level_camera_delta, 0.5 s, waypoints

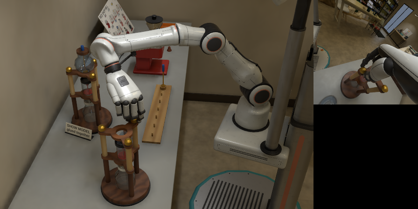R -96 918 1170, 5 100 -2, 55 -5 -84, 0, tips 7 53 176, 36 84 179, 10 63 99, -14 59 88, -30 57 79. Base. Camera 1244, 0 59 81, 100 1 0

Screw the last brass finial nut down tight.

R499499500500500500501t517504498i488492497m500500500r500500500l500500500 B500500500
